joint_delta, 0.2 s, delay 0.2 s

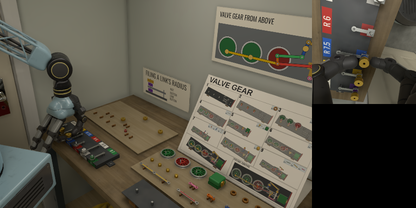R joints -61 64 -61 124 -99 -53 -31, 571 111 34, -1 0 -100, -93 37 1, 23, tips 0 -24 158, 30 125 157, 0 22 160, -30 124 157. Torso joints 597. Base. Camera -212 -430 612, 87 23 -44, 26 -97 1

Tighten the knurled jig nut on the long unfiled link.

R516475523501483528137499t500500500m500500500r500500500 B500500500
